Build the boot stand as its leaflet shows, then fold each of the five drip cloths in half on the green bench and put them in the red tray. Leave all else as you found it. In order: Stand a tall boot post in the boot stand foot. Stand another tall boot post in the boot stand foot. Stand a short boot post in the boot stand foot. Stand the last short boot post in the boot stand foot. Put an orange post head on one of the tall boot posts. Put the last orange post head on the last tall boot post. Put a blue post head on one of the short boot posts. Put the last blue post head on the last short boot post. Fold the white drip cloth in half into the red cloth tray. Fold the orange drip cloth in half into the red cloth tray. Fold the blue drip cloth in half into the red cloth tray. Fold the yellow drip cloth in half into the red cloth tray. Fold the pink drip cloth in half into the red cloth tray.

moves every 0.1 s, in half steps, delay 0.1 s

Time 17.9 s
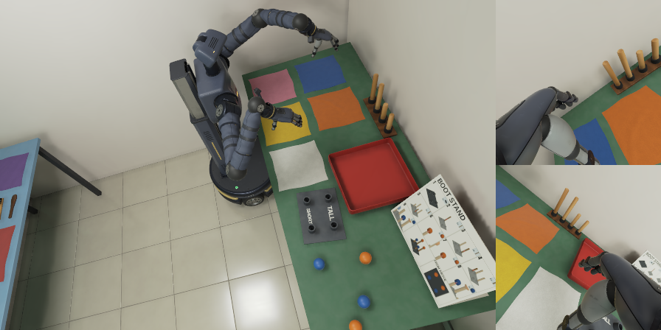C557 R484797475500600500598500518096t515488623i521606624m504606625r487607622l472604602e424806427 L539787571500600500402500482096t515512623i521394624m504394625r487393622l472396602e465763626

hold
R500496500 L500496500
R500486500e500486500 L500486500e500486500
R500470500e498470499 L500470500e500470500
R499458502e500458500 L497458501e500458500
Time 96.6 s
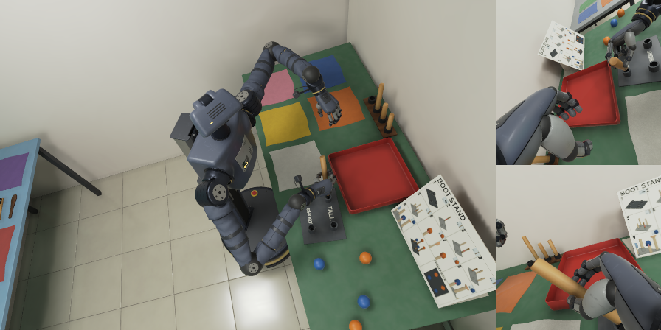C557 R520831424515549586599488490018t515530624i524564625m506563625r490542556l478542551e434827328 L529803479500600500441500581050t514486624i521421626m504421625r488420622l472418610e476770567

R501500470528498504500
R502500471530500505500
R502502471531500503500
R502504471529500502500
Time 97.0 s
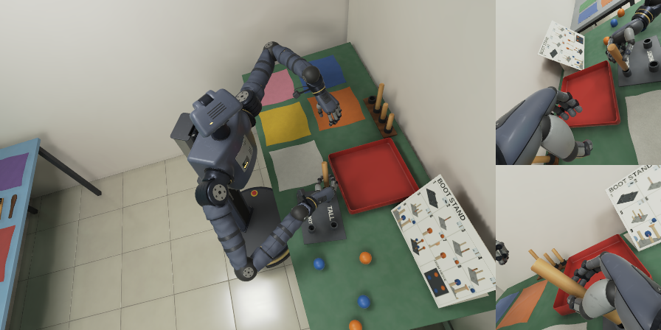C557 R521830418513530594599493488018t515530624i524564625m506563625r490542556l478542551e431822322 L529803479500600500441500581050t514486624i521421626m504421625r488420622l472418610e476770567

R505506470526500504500
R504508472525500503500
R502506477521500501500
R500504483516500502500
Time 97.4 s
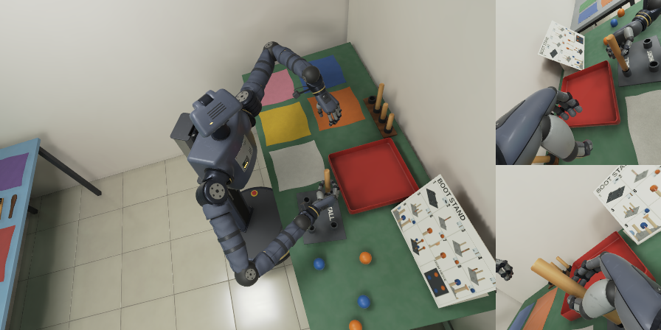C557 R522830411513510599599497487018t515530624i524564625m506563625r490542556l478542551e435810315 L529803479500600500441500581050t514486624i521421626m504421625r488420622l472418610e476770567

R500502489512498502500
R499502491508498501500
hold
R501500498502500501500
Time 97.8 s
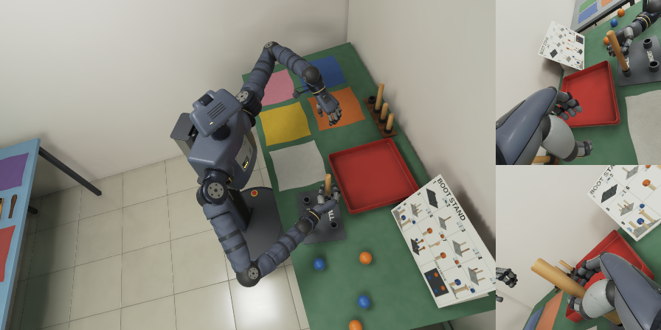C557 R522830409512501599599500488018t515530624i524564625m506563625r490542556l478542551e437806314 L529802479500600500441500581050t514486624i521421626m504421625r488420622l472418610e476770567

hold
hold
R499500502
R499502502
R501506503
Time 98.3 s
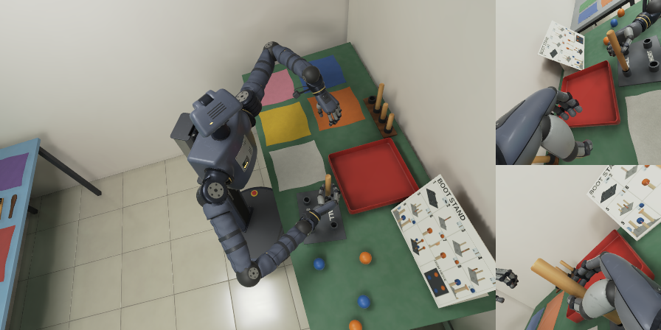C557 R522831408512500599599500488018t515530624i524564625m506563625r490542556l478542551e437806314 L529803479500600500441500581050t514486624i521421626m504421625r488420622l472418610e476770567

R501508503
R500508500t500513496m499491496r500501500
R498506499
R498506499
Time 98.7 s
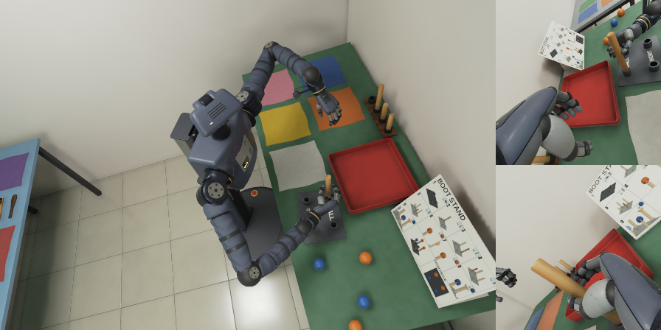C557 R522832409512500599599500488018t515530624i524563625m506563625r490543556l478542551e438806315 L529803479500600500441500581050t514486624i521421626m504421625r488420622l472418610e476770567

R500506500
R500506500
R500504500
hold
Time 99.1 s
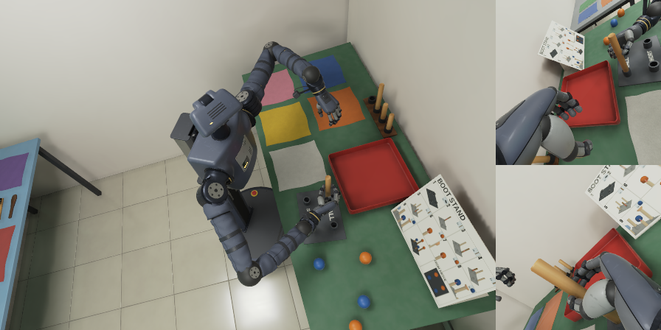C557 R522833409512500599599500488018t515530624i524563625m506563625r490543556l478542551e438807315 L529803479500600500441500581050t514486624i521421626m504421625r488420622l472418610e476770567

hold
Rt501517495i499492498m500490496
R500504500t502525491i498488496m500487494
R500508500t502526491m500486494
R500510500t502527490i498488496
R500508500
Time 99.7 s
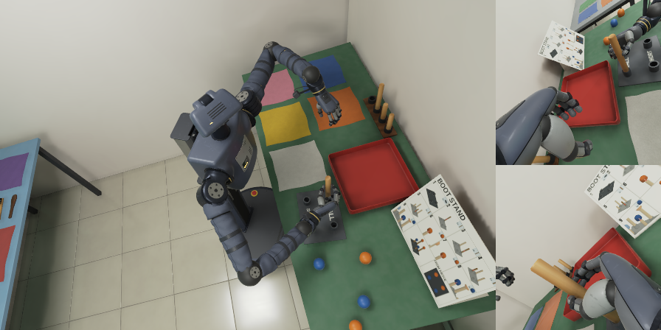C557 R522834409512500599599500488017t515530624i524562625m507562625r490543556l478542551e438807315 L529803479500600500441500581050t514486624i521421626m504421625r488420622l472418610e476770567

R500508500
R500508500
R500510500
R500510500
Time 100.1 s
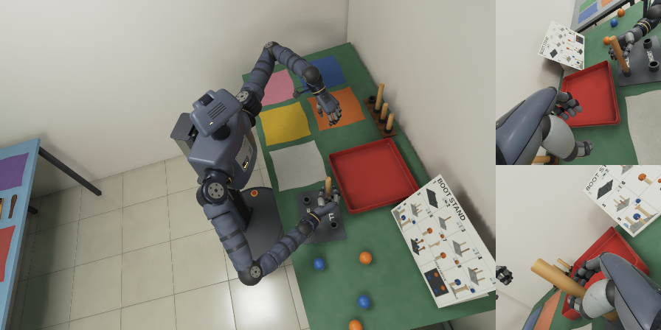C557 R522836409512500599599500488017t515530624i523563625m507562625r490543556l478542551e438808316 L529803479500600500441500581050t514486624i521421626m504421625r488420622l472418610e476770567

R500508500
R500508500
R500508500
R500508500
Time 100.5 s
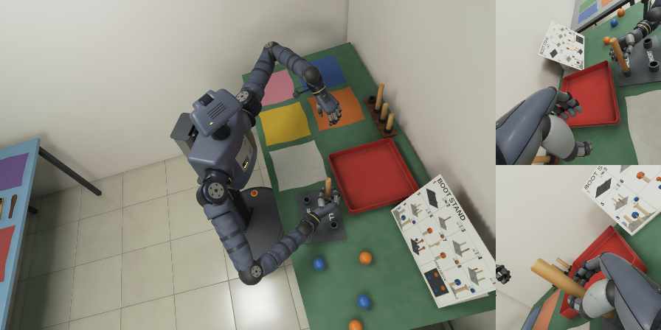C557 R522838409512500599599500488017t515530624i523563625m507562625r490543556l478542551e439809316 L529803479500600500441500581050t514486624i521421626m504421625r488420622l472418610e476770567

R500510500
R498510499
R498510499
R500508500
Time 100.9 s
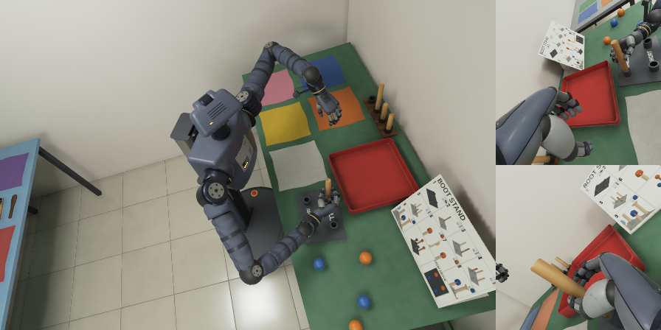C557 R522840409512500599599500488017t515530624i523563625m507562625r490543556l478542551e439809317 L529803479500600500441500581050t514486624i521421626m504421625r488420622l472418610e476770567

R500512500
R500514500
R500518500
R500520500
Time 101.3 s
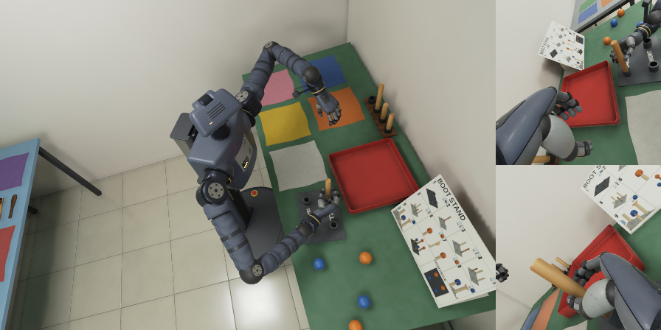C557 R522841409512499599599499488017t516530624i524563625m507562625r490543556l478542551e439810317 L529802479500600500441500581050t514486624i521421626m504421625r488420622l472418610e476770567

R501500498500500500500
R501494498499500502500
hold
hold
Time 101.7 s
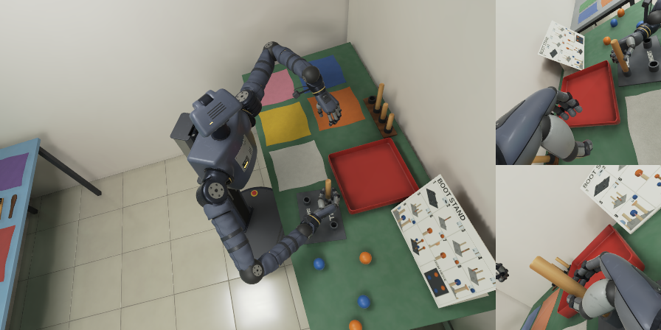C557 R522841409512499599599500488017t517531624i523563625m507562625r490543556l478542551e439810317 L529803479500600500441500581050t514486624i521421626m504421625r488420622l472418610e476770567

hold
hold
hold
R498506499
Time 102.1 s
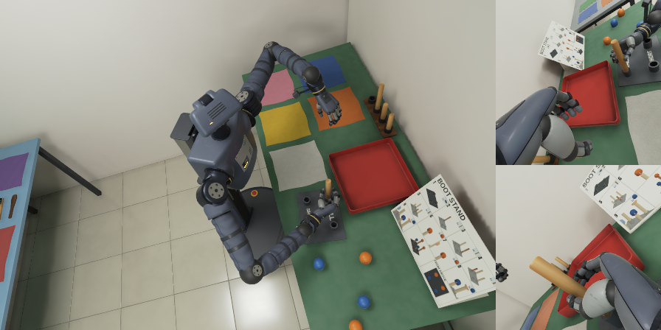C557 R522841409512500599599500488017t517531624i523562625m507562625r490543556l478542551e439810317 L529802479500600500441500581050t514486624i521421626m504421625r488420622l472418610e476770567

R498512499498500499500t499525490m498486493
R500516500
R501520498
R499522497
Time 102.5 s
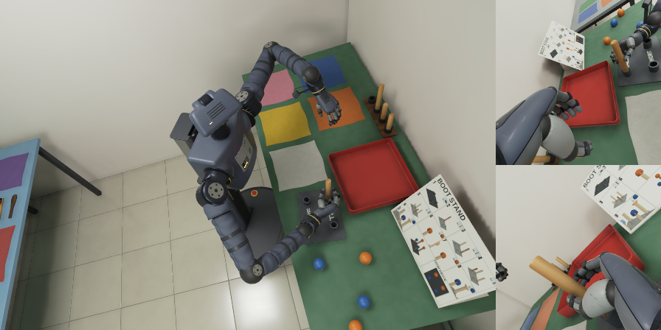C557 R522842409512499599599499488016t517531624i523563625m506562624r490543556l478542551e440810317 L529802479500600500441500581050t514486624i521421626m504421625r488420622l472418610e476770567

R499522497
R500516496t497523491
R500516489499502502500t497522492i499489497m500486494
R500518489
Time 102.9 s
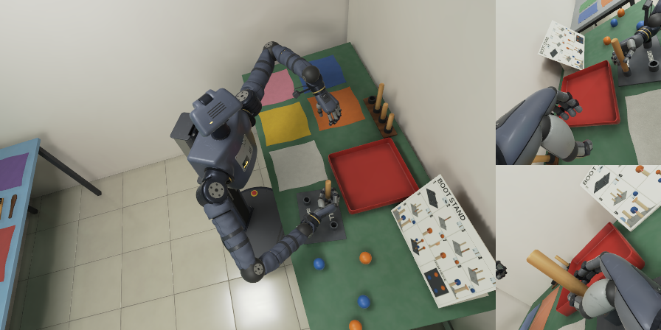C557 R522844410512500599599499488011t517534623i523560624m505560624r490543556l478542551e440811318 L529803480500600500441500581050t514486624i521421626m504421625r488420622l472418610e476770567

R500520487
R503518486t497521492i498489496m499486494
R502518484
R502520484
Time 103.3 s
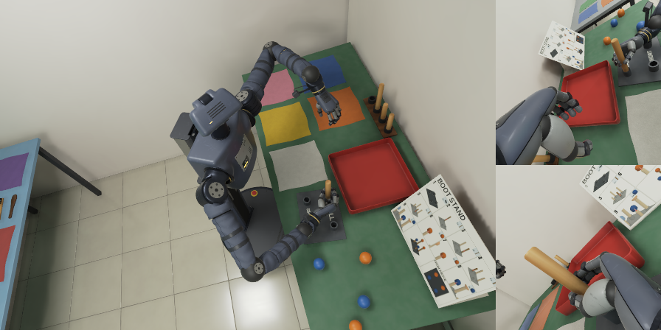C557 R522845411512499599599499488006t516537623i524558624m505557624r490543556l478542551e440812319 L529803480500600500441500581050t514486624i521421626m504421625r488420622l472418610e476770567

R503522482
R501522481
R501520479t502522490m501491495
hold
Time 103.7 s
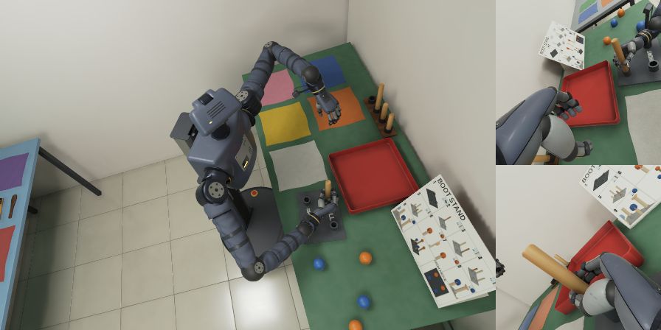C557 R522846411512499599599499488004t516538623i524558624m505556624r490543556l478542551e440813320 L529803480500600500441500581050t514486624i521421626m504421625r488420622l472418610e476770567

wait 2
R504514478
Rt499515494i498493497m499494497
R504512478t500504498i499498499m500498499
R504510478t500499500i500501500m500501500
Rt499498500i500502500m500502500
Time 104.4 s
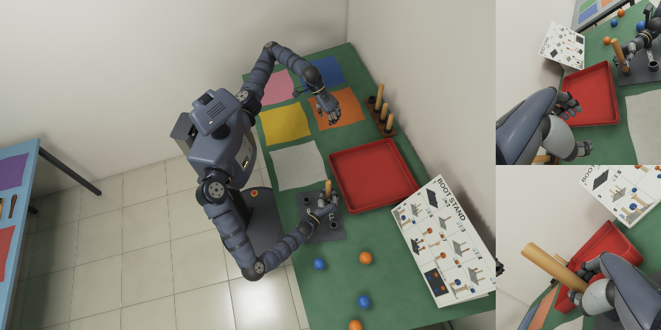C557 R521847411512500599599499488004t519538623i524558624m507556624r490543556l478542551e440813320 L529802480500600500441500581050t514486624i521421626m504421625r488420622l472418610e476770567

Rt499498500i501503500m500503499
Rt499498499i500504500m500504499
R501508485t498487500i501514500m500513499r500499502l500499501
Rt497475500i500522500m500525499r500498506l501498505
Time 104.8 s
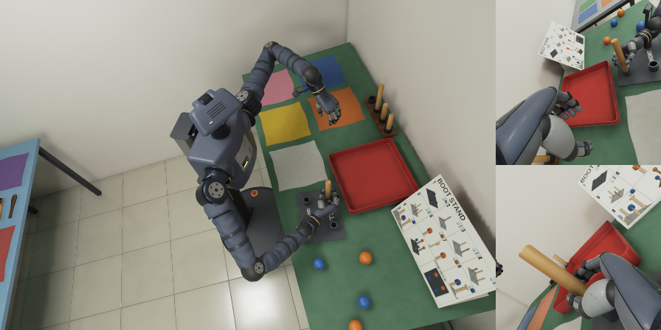C557 R522847410512500599599499488015t519532623i524562625m508562625r490543556l478542551e440813319 L529802480500600500441500581050t514486624i521421626m504421625r488420622l472418610e476770567

Rt496471500i500520501m498525500r500498505l500498504
Rt498484501m499514501r500497505l501499506
Rt499496500i499504500m499503501r500498503l500499504
Rt500503501r500499503l501499504
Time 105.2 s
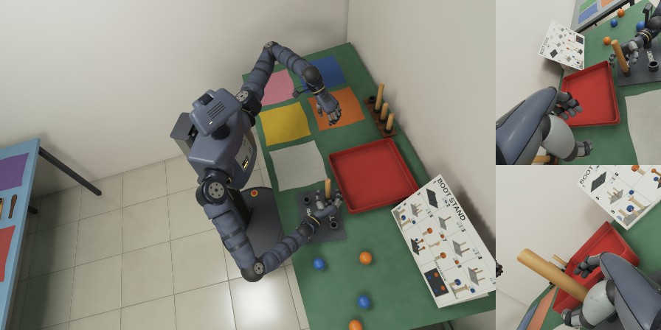C557 R522847409512500599599499488062t515507624i524583625m507585624r490541561l478540555e440812319 L529802480500600500441500581050t514486624i521421626m504421625r488420622l472418610e476770567

Rt500503500l500500502
hold
Rr500501501
R500506494r500501501
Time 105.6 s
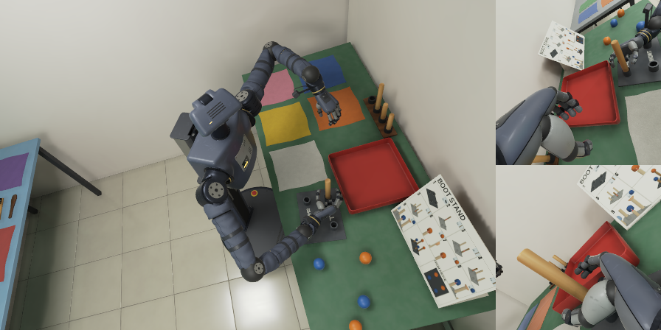C557 R522847409512500599599499488062t515508624i524585625m506586625r490539564l479539559e440812319 L529802480500600500441500581050t514486624i521421626m504421625r488420622l472418610e476770567

R500498494r500501501
R500486494
R500466496
R499454497
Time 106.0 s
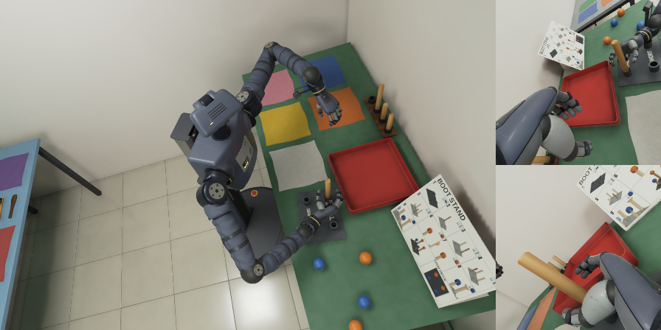C557 R522845408513500599599500487062t515508624i524585625m506586625r490540566l478539559e439812318 L529803479500600500441500581050t514486624i521421626m504421625r488420622l472418610e476770567

R499444497
R500436496499500502500
R500424494
R500414494
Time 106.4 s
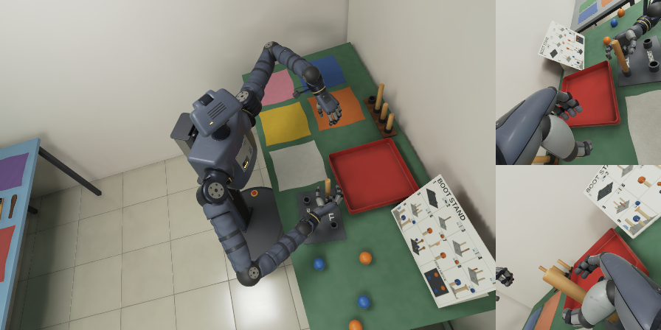C557 R522834408513500599599500487062t515508624i524585625m506586625r490540566l478539559e437807315 L529802479500600500441500581050t514486624i521421626m504421625r488420622l472418610e476770567

R498408495
R498410495496500500500
R500428496485498499500
R501448498477496498500
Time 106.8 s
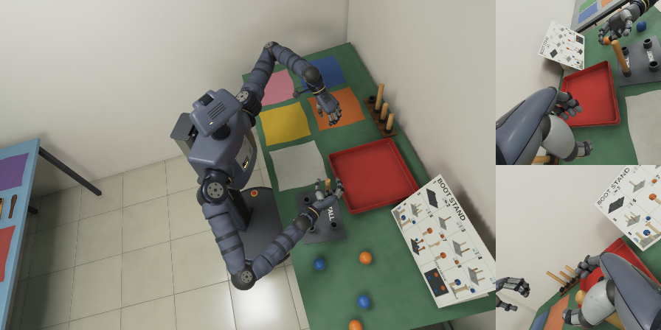C557 R522814406513503599599501487062t515508624i524585625m506586625r490540566l478539559e434801311 L529802479500600500441500581050t514486624i521421626m504421625r488420622l472418610e476770567

R501470503472492496500
R501488503469492497500
R501494503467492496500
R501496503467492496500
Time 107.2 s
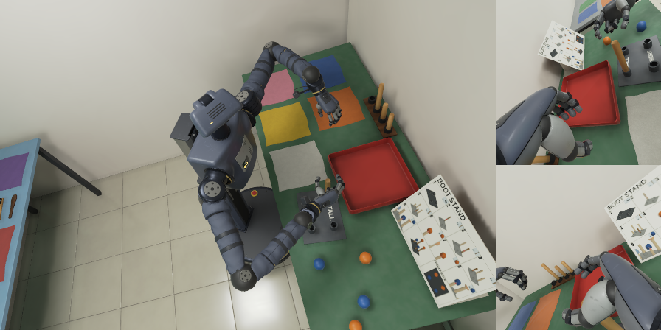C557 R522809406509521597600496492062t515508624i524585625m506586625r490540566l479539559e436789308 L529802479500600500441500581050t514486624i521421626m504421625r488420622l472418610e476770567

R501494503467492496500
R500494504469492497500
R500494504469492497500
R500494504467492496500
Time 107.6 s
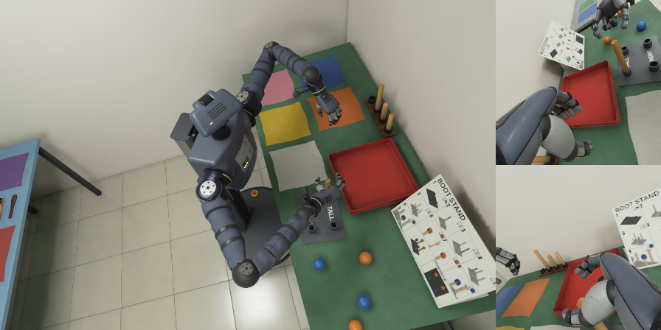C557 R522808407504545589600492500062t515508624i524585625m506586625r490540566l479539559e442773308 L529802479500600500441500581050t514486624i521421626m504421625r488420622l472418610e476770567

R500494504467492496500
R500496504467492496500
R500496504467492496500
R500494506467492496500
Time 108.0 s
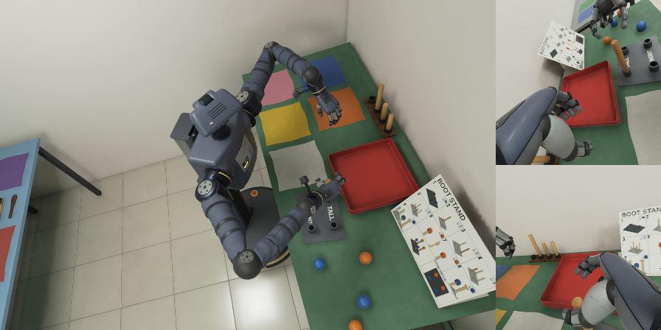C557 R522808407501563578599490507062t515508624i524585625m506586625r490540566l479539559e446758311 L529803479500600500441500581050t514486624i521421626m504421625r488420622l472418610e476770567

R500494506469492497500
R500496506469492497500
R500496504467492496500
R500496504467492496500
